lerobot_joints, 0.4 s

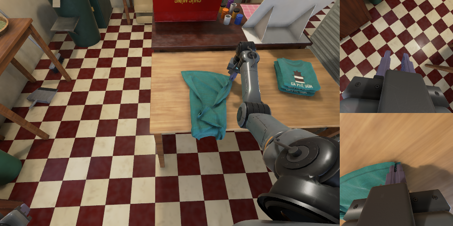R joints 22 38 54 54 -8 -91 26, 332 -817 803, 2 -12 -99, -99 -17 0, 4. L joints 14 7 -13 118 28 -96 -20, 556 223 933, 57 -2 -82, -10 -99 -5, 28. Torso joints 377. Base. Head -52 58. Camera 202 -54 1496, 33 -42 -85, -79 -62 0
{"right_j1.pos": 22.1, "right_j2.pos": 38.5, "right_j3.pos": 54.1, "right_j4.pos": 53.9, "right_j5.pos": -8.4, "right_j6.pos": -90.9, "right_j7.pos": 26.2, "right_grip.pos": 4, "left_j1.pos": 13.8, "left_j2.pos": 7.1, "left_j3.pos": -13.0, "left_j4.pos": 117.6, "left_j5.pos": 27.9, "left_j6.pos": -95.8, "left_j7.pos": -19.5, "left_grip.pos": 30, "t1.pos": 376.8, "forward.pos": 0.0, "left.pos": 0.0, "turn_left.pos": 0.0, "pan.pos": -52.0, "tilt.pos": 57.9}

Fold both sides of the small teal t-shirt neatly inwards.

{"right_j1.pos": 22.9, "right_j2.pos": 39.5, "right_j3.pos": 53.2, "right_j4.pos": 54.3, "right_j5.pos": -10.9, "right_j6.pos": -89.3, "right_j7.pos": 23.4, "right_grip.pos": 6, "left_j1.pos": 13.8, "left_j2.pos": 7.1, "left_j3.pos": -13.0, "left_j4.pos": 117.6, "left_j5.pos": 27.9, "left_j6.pos": -95.8, "left_j7.pos": -19.5, "left_grip.pos": 30, "t1.pos": 376.9, "forward.pos": 0.0, "left.pos": 0.0, "turn_left.pos": 0.0, "pan.pos": -52.0, "tilt.pos": 57.9}
